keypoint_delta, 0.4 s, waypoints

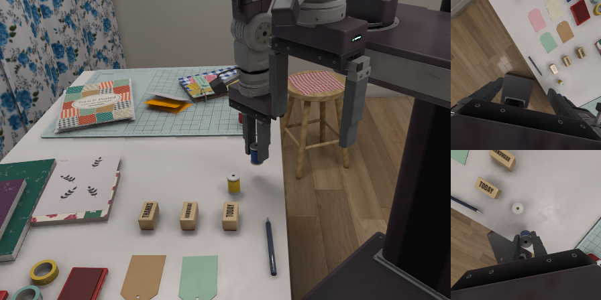R 36 487 721, 0 100 0, -65 0 76, 27. L 102 290 499, 0 100 0, -65 0 76, 110. Camera 554, -4 55 83, 100 6 0

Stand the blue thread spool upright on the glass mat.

R437493650484501520518501480 L499500501500500499500500499
